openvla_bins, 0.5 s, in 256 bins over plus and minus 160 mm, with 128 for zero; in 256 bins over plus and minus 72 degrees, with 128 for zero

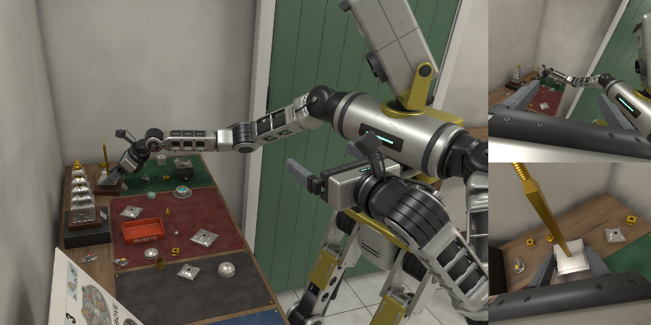R -445 46 1375, -77 56 30, 1 -47 88, 57. L 134 -8 702, -41 -38 83, 91 -25 33, 110. Base. Camera 750, 6 -89 -46

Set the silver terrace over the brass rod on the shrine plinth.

128 140 134 128 128 128 111 128 128 128 128 128 128 255 128 128 128
